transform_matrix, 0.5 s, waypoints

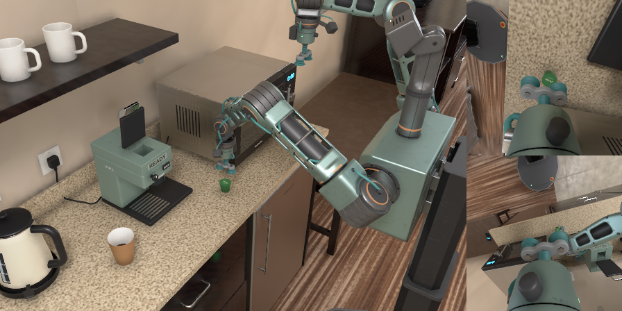R 388 -14 553, 0 0 -100, 0 100 0, 40. L 603 77 123, 0 0 -100, 100 1 0, 40. Camera -138 1138 1073, 46 -69 -57, -83 -56 1
right matrix: -1.000 0.000 -0.001 0.388 0.000 1.000 0.000 -0.014 0.001 0.000 -1.000 0.553; gripper: 0.040
left matrix: -0.009 1.000 -0.003 0.603 1.000 0.009 0.004 0.077 0.004 -0.003 -1.000 0.123; gripper: 0.040

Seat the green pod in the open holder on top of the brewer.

right matrix: -1.000 0.000 -0.001 0.388 0.000 1.000 0.001 -0.014 0.001 0.001 -1.000 0.553
left matrix: -0.009 1.000 -0.001 0.602 1.000 0.009 0.001 0.029 0.001 -0.001 -1.000 0.121
